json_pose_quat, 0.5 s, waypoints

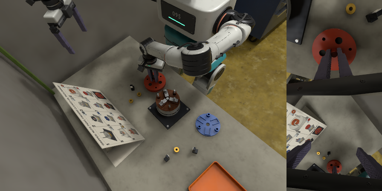R 540 -225 362, 0 0 -100, -82 -58 0, 128. L 328 -2 39, 0 0 -100, 44 -90 0, 17. Base. Camera 654 481 866, -22 -47 -86, -74 65 -16
{"right": {"position": [0.540, -0.225, 0.362], "rotation": [0.001, -0.888, 0.461, 0.001], "gripper": 0.128}, "left": {"position": [0.328, -0.002, 0.039], "rotation": [0.001, -0.974, -0.228, -0.001], "gripper": 0.017}, "base": [0.000, 0.000, 0.000]}

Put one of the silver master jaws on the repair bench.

{"right": {"position": [0.541, -0.225, 0.362]}, "left": {"position": [0.328, -0.001, 0.057], "rotation": [0.001, -0.975, -0.224, -0.001], "gripper": 0.032}}
